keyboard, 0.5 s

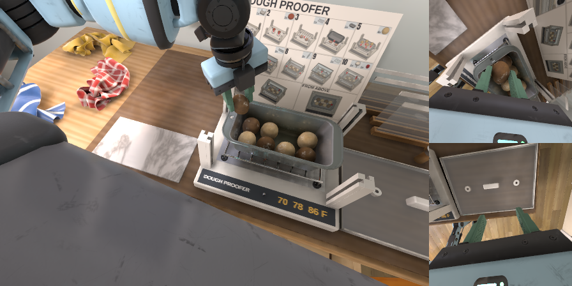R 510 289 65, 2 100 10, 97 0 -23, 66. L 57 317 322, 20 98 9, 88 -22 42, 37. Base. Head 24 57. Camera 503, 0 84 55, 100 0 0

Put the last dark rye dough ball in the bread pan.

L> d107 f8 s20 q1 x1
